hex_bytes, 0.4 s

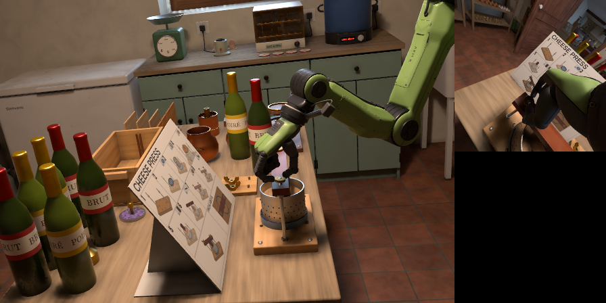R 58 471 971, 3 100 -2, -95 2 -31, 10, tips 17 29 107, 18 63 108, 6 45 62, -10 43 56. Base. Camera 1408, -5 37 93, 99 12 0

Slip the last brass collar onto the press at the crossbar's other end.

7FD8038387E98147FBFFF7E07D38107F982C817800800800800800800800800800
